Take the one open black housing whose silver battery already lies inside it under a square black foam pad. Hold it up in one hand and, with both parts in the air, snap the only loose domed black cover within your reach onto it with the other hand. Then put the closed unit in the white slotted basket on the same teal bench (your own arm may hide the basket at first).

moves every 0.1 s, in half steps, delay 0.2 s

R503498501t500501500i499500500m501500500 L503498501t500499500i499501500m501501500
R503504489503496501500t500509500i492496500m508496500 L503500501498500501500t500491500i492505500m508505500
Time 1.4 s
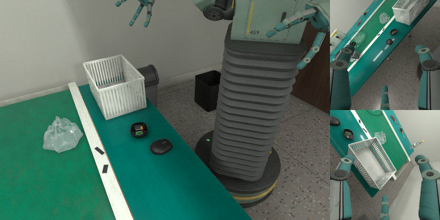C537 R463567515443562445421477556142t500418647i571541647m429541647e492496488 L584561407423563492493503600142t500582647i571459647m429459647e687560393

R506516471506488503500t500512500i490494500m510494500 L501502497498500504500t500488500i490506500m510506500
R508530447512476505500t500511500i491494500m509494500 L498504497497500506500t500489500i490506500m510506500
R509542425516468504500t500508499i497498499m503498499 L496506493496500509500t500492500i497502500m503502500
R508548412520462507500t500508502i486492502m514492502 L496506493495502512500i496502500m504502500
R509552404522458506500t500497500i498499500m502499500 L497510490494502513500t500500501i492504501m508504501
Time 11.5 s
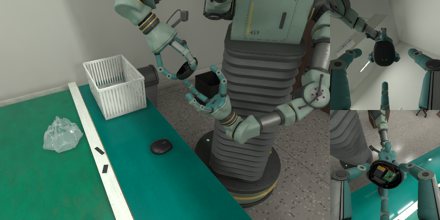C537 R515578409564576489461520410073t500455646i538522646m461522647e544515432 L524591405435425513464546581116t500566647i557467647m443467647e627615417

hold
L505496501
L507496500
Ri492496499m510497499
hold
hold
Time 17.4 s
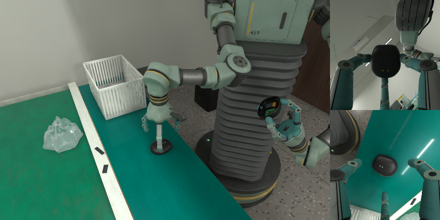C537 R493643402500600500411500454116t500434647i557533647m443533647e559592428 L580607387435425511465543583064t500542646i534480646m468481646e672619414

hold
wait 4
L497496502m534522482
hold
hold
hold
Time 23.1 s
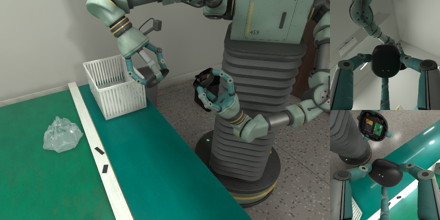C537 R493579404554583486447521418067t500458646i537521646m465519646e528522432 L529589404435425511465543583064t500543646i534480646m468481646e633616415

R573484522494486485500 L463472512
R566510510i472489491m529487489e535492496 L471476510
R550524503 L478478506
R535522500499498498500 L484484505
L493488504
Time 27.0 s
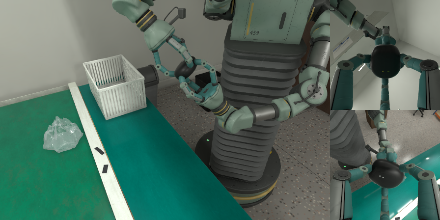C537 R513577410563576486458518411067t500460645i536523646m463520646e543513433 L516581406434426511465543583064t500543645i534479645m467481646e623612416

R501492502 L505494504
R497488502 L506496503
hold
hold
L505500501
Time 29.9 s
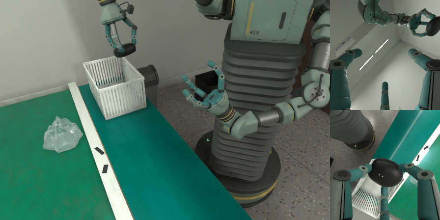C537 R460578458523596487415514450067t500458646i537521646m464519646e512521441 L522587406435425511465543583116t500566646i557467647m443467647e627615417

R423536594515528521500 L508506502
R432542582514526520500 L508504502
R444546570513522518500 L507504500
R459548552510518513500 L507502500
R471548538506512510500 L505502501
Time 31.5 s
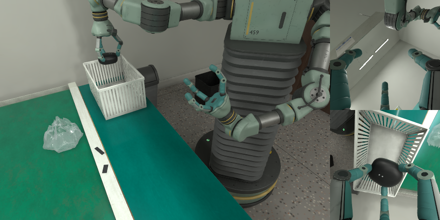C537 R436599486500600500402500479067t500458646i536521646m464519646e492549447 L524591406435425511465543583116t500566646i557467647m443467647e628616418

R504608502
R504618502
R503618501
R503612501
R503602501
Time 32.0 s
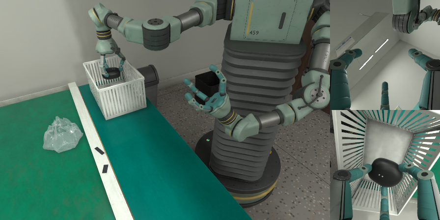C537 R436619486500600500402500479067t500458646i536521646m464519646e493564446 L524591406435425511465543583116t500566646i557467647m443467647e628616418

R504592502
R504582502
R504572502
R503560501
R501548502
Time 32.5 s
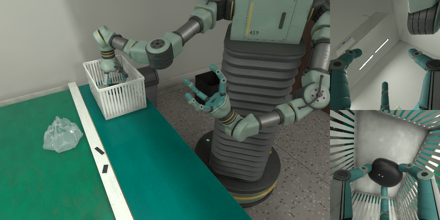C537 R436639486500600500402500479067t500458646i536521646m464519646e495583449 L524591406435425511465543583116t500566646i557467647m443467647e628616418

R501538502
R503528501
R503516501
hold
hold
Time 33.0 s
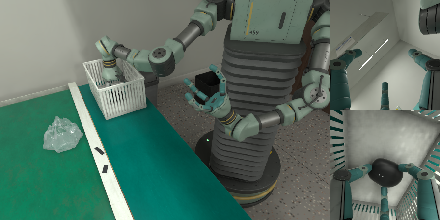C537 R436648486500600500402500479067t500458646i536521646m464519646e497592452 L524591406435425511465543583116t500566646i557467647m443467647e628616418

hold
Rt500515496i480489494m521489494
R503496501500502500500t500505499i493496499m507496499
R503480501t500499500i501500500m499500500
R503460501500500500500t500498500i502501500m498501500
R501426502t500497500i503502500m498501500
R502398503t500496500i503502500m497502500
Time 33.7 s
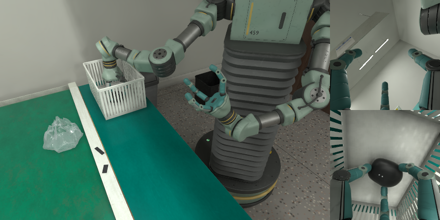C537 R436648486500600500402500479070t500457646i538522646m462519646e497593452 L524591406435425511465543583116t500566646i557467647m443467647e628616418

R504374502t500489500i510506500m490507500e481396476
R504362502m490508500e482382478
R504358502
R502358503m497503500
R504368502500500500500t500498501
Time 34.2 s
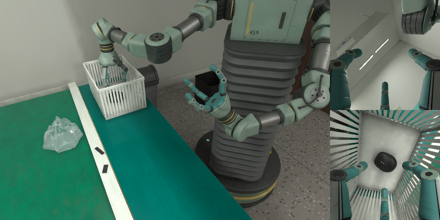C537 R436630486500600500402500479089t500447646i545526647m455525647e494577447 L524591406435425511465543583116t500566646i557467647m443467647e628616418

R504380502m500501500
R504396502
R504410502
R502428503
R504444502
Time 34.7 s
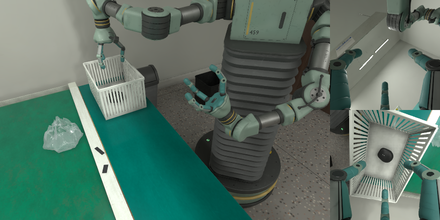C537 R436603486500600500402499479096t500443647i548528646m452528647e493555446 L524591406435425511465543583116t500566646i557467647m443467647e628616418

R503464501
hold
hold
hold
hold
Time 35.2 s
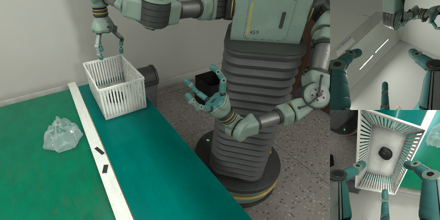C537 R436595486500600500402500479096t500443647i548528646m452528647e493546447 L524591406435425511465543583116t500566646i557467647m443467647e628616418

hold
hold
hold
hold
hold
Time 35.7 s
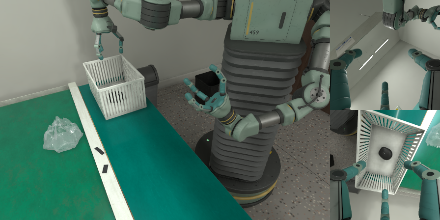C537 R436595486500600500402500479096t500443647i548528646m452528647e493546447 L524591406435425511465543583116t500566646i557467647m443467647e628616418

hold
hold
hold
hold
hold
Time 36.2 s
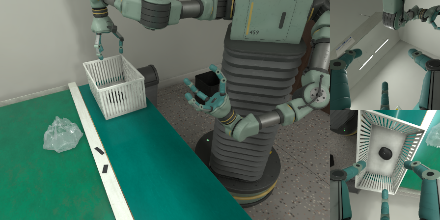C537 R436595486500600500402500479096t500443647i548528646m452528647e493546447 L524591406435425511465543583116t500566646i557467647m443467647e628616418

done
